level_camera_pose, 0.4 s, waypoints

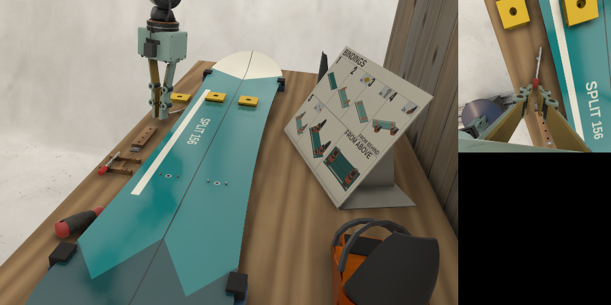R -176 480 1188, -3 100 -5, 84 -1 -55, 12. Base. Camera 483, 3 46 89, 100 -7 0
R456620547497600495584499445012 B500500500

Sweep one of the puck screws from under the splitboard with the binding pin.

R456614545496600494584500445000 B500499500
